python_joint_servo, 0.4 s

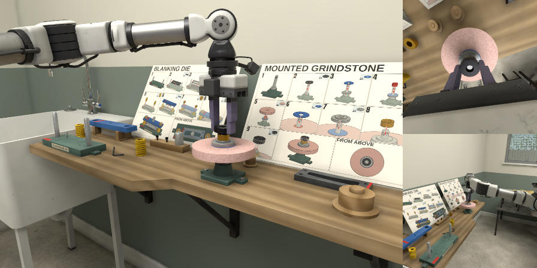R joints -30 98 89 76 83 93 130, 840 -88 126, 0 -1 -100, 7 -100 1, 40. Torso joints 635. Base. Camera 377 -598 277, 60 77 -23, 79 -62 -2
arm.servo_j([-0.529, 1.708, 1.547, 1.330, 1.441, 1.619, 2.266])
arm.gripper.move(0.040)
torso.move(0.635)
base.move(0.000, 0.000, 0.000)

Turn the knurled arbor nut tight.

arm.servo_j([-0.535, 1.697, 1.528, 1.343, 1.462, 1.628, 2.899])
arm.gripper.move(0.051)
